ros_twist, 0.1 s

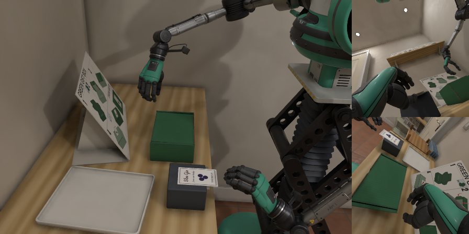R 529 -173 151, -1 -17 -99, 32 93 -16, 30, tips 15 24 124, 21 69 126, 4 70 125, -13 70 122, -28 72 109. L 275 207 81, 88 -45 -15, -16 1 -99, 20, tips 15 -29 125, 21 -65 125, 4 -64 125, -13 -65 122, -27 -67 109. Base. Camera 432 921 671, 1 -87 -49, -100 -4 4

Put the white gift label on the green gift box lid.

right_twist: {linear: {x: 0.000, y: 0.000, z: 0.000}, angular: {x: 0.00, y: 0.00, z: 0.00}}
right_gripper: {position: 0.030}
right_thumb: {thumb_x: 0.000, thumb_y: 0.000, thumb_z: 0.000}
right_index: {index_x: 0.000, index_y: 0.000, index_z: 0.000}
right_middle: {middle_x: 0.000, middle_y: 0.000, middle_z: 0.000}
right_ring: {ring_x: 0.000, ring_y: 0.000, ring_z: 0.000}
right_little: {little_x: 0.000, little_y: 0.000, little_z: 0.000}
left_twist: {linear: {x: 0.035, y: -0.002, z: -0.005}, angular: {x: 0.00, y: 0.00, z: 0.00}}
left_gripper: {position: 0.020}
left_thumb: {thumb_x: 0.000, thumb_y: 0.000, thumb_z: 0.000}
left_index: {index_x: 0.000, index_y: 0.000, index_z: 0.000}
left_middle: {middle_x: 0.000, middle_y: 0.000, middle_z: 0.000}
left_ring: {ring_x: 0.000, ring_y: 0.000, ring_z: 0.000}
left_little: {little_x: 0.000, little_y: 0.000, little_z: 0.000}
cmd_vel: {linear: {x: 0.000, y: 0.000}, angular: {z: 0.00}}
